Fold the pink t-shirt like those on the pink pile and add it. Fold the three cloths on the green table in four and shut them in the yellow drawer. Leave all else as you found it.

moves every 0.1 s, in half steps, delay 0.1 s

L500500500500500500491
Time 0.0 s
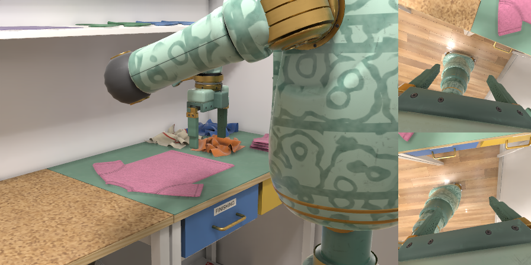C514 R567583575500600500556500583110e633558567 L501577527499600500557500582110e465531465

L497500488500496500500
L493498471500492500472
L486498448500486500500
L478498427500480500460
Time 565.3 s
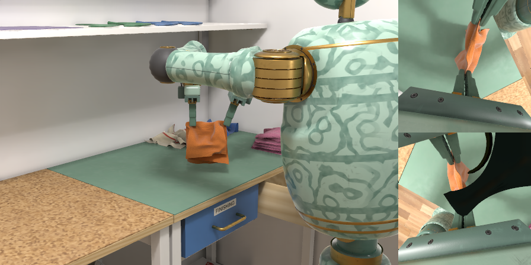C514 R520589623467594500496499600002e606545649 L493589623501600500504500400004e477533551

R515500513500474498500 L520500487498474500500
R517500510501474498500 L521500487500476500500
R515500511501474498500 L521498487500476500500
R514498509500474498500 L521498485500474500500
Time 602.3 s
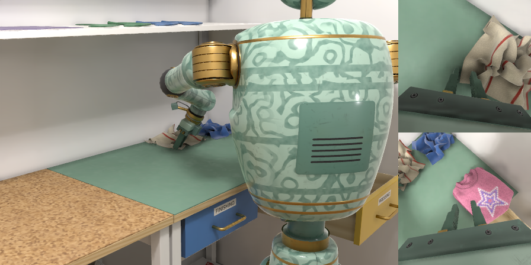C514 R570591685484587548595500531029e649552644 L477628698454587519537500593026e477555624

L496500484
L498500492
hold
hold
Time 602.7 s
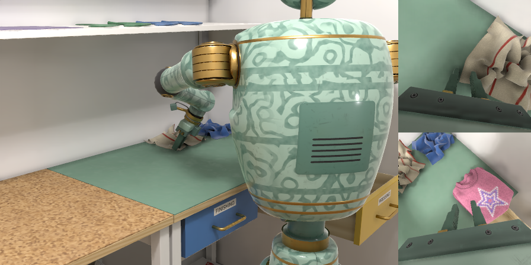C514 R570591685484587548595500531029e649552644 L476628696454587519537500593026e474555624

L500498500498498500500
L502496501499496502500
L505496505500496502500
L508498508
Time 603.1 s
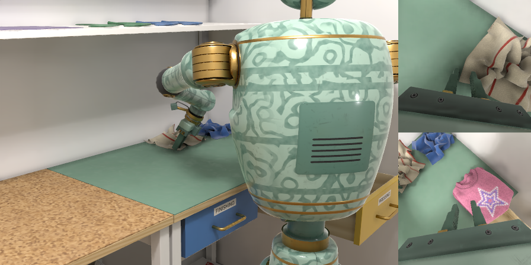C514 R570592685484587548595500531029e649552644 L476628696453586517535501594026e476555624

L508500508
L508500508
hold
hold
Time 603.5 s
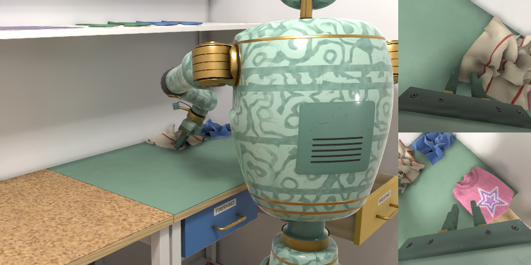C514 R570591685484587548595500531029e649552644 L478628698453586517535500594026e479555625

hold
L500492498
L500484500
L503484505
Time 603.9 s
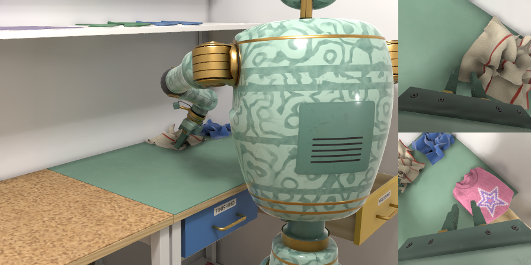C514 R570591685484587548595500531029e649552644 L478627698453586517535500594026e479555625

L508490508500498498500
L513496509
L514498509
L510506506
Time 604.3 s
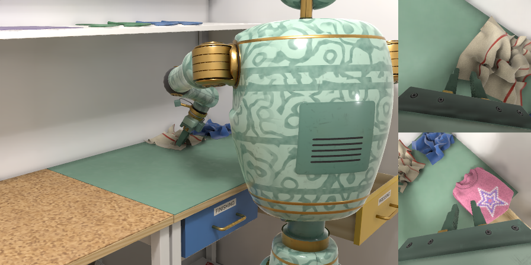C514 R570592685484587548595500531029e649552644 L480625700453587516534500594026e482555627

L502512501
L500510500
hold
hold
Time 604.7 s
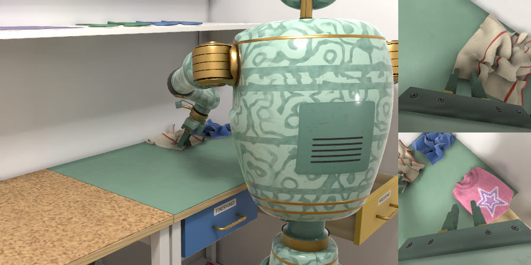C514 R570591685484587548595500531029e649552644 L481627701453587516534500594026e484556627

hold
L498502499502500501500
L495504497
L495504497
hold
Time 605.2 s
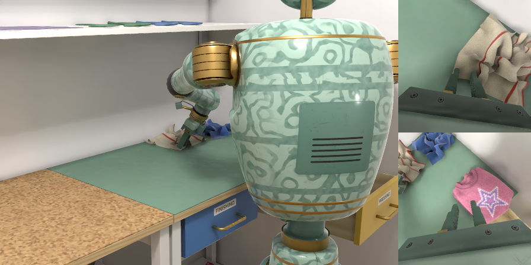C514 R570591685484587548595500531029e649552644 L480628701453586517534500594026e483556627

hold
L500500500
L500502500
hold
L500504500
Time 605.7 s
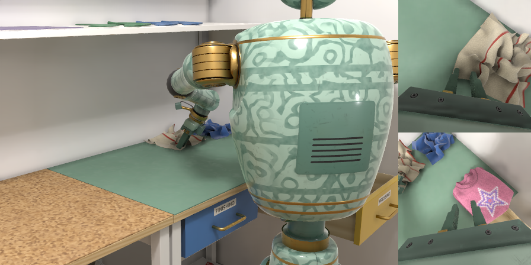C514 R570591684484587548595500531029e649552644 L480628701453586517534500594026e484556627

hold
hold
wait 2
L500506498500502498494
hold
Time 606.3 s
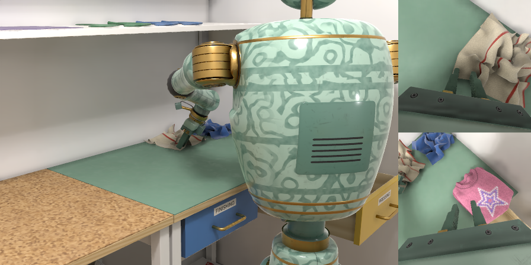C514 R570591684484587548595500531029e649552644 L480628701453586518534500594020e483556627

L500504500500500500500
hold
L500504498500500500495
L500506498
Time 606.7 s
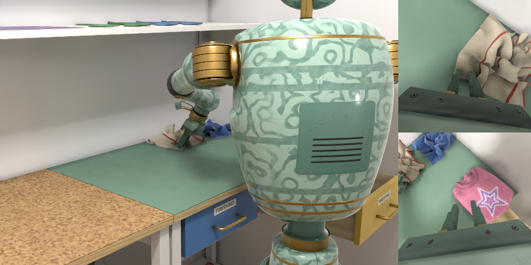C514 R570591684484587548595500531029e649552644 L480628701453586518535500594016e483556627

L500506498500500498497
L500504498
L500504500500500500497
hold
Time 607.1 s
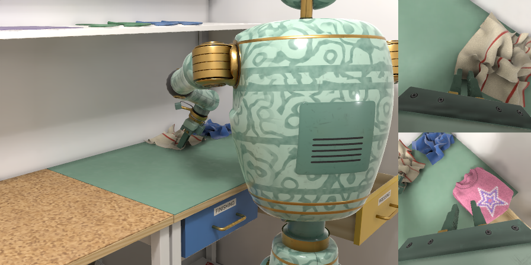C514 R570591684484587548595500531029e649552644 L480628701453586518535500594010e483556626

L500506498500500500497
hold
L500506498500500498495
hold
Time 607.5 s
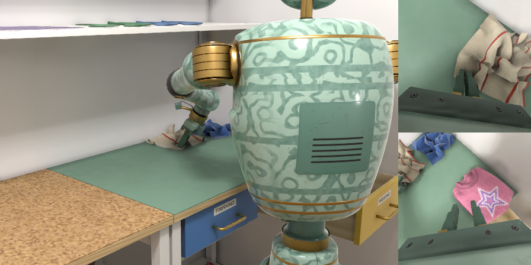C514 R570591684484587548595500531029e649552644 L480628701453586518535499594000e483556626

L500504498
hold
hold
L500506498
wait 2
L500504498
L500502498
L496500493
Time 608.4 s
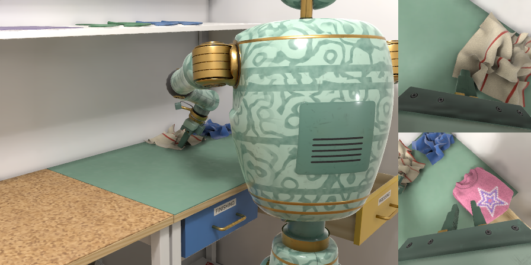C514 R570591685484587548595500531029e649552644 L480628701453586518535499594000e483556626

L492500483
L490500476
L487500472
L488502474
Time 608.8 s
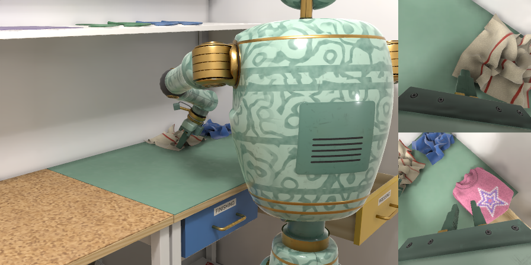C514 R570591685484587548595500531029e649552644 L478628696453586518535499594000e476556624

L488500474
L488500474
L488502474
L488502474
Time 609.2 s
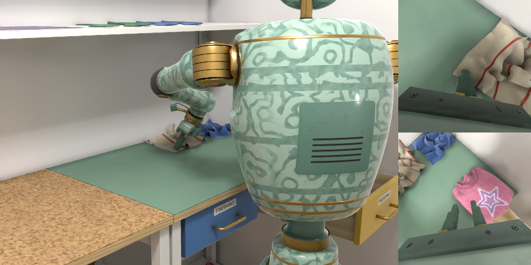C514 R570591685484587548595500531029e649552644 L476628692453586518535499594000e471555622

L488500474
L488502474
L486502475
L489502480
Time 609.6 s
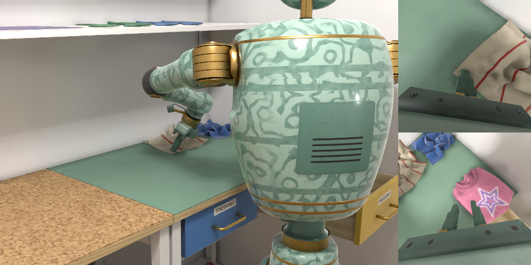C514 R570591685484587548595500531029e649552644 L473628686453586518535499594000e464554618

hold
hold
hold
hold
L500492500
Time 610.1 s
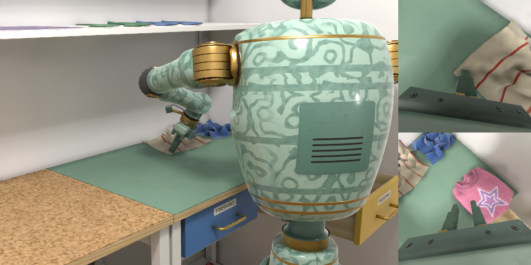C514 R570591685484587548595500531029e649552644 L472628685453586518535499594000e463554617

L500486500498504500510
L500484500498510500500
L502486500498516500511
L501490504500522500500
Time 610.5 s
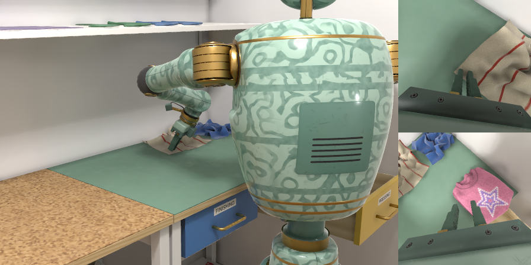C514 R570591685484587548595500531029e649552644 L472625685454587520541501591020e461553616

L503494505500526500510
L505498505500528500500
L505498503500530500510
L505498503500528500500
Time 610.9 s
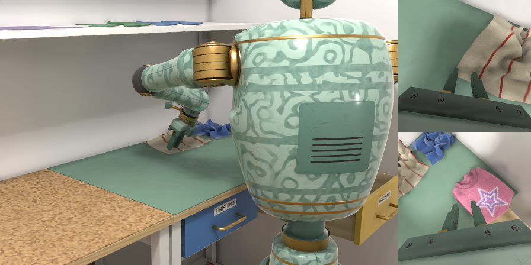C514 R570591685484587548595500531029e649552644 L473625686459587529559501580040e457552614

L502502501500524500500
L500508500500516498500
L500514498
L500510500
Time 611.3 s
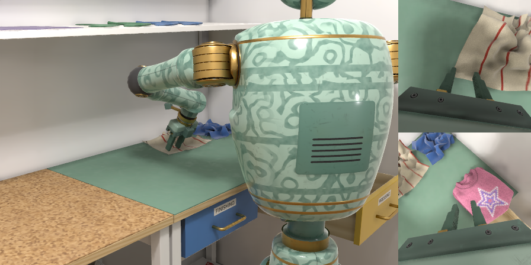C514 R570591685484587548595500531029e649552644 L473626686464587533569501573040e455553612

hold
hold
hold
L504498499502500500500
L508498500
